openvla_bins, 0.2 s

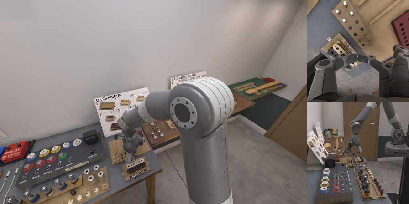R -119 316 735, 0 79 61, 26 -59 76, 0, tips 0 -14 158, 30 106 171, 0 9 160, -30 107 170. Base. Camera 745, 0 -81 -58

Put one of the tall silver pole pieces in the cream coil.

137 137 109 128 129 127 0 128 128 128 128 126 129 128 128 128 128 124 130 128 128 128
